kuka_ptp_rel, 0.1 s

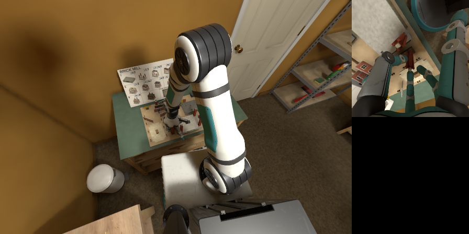R joints -21 31 131 1 17 -80, 411 136 110, 0 0 -100, -18 98 0, 32, tips 0 -24 147, 108 -35 134, 14 19 146, -14 19 147, -107 -35 135. Torso joints 830. Base. Camera 9 178 920, 50 -8 -86, -16 -99 0

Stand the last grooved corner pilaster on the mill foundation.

PTP_REL {A1 -0.10, A2 0.25, A3 -0.32, A4 -0.65, A5 0.27, A6 0.52}
GRIP(31.9)
